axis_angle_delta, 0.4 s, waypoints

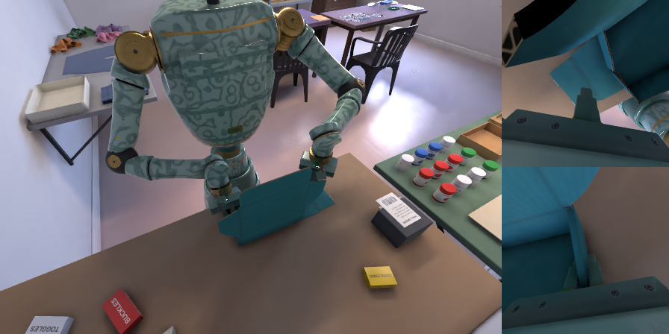R 420 -125 22, 52 2 -85, 1 -100 -1, 12. L 417 186 93, 0 1 -100, -72 -70 -1, 0. Base. Camera 811 -208 723, -64 26 -72, 39 92 -2

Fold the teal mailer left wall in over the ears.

right position: 0.2 -0.1 -0.8; rotation: -0.03 -1.00 -0.06 1.3; gripper: 1.2
left position: 0.3 3.6 -0.4; rotation: 0.02 0.03 1.00 16.9; gripper: 0.0
base: 0.0 0.0 0.0
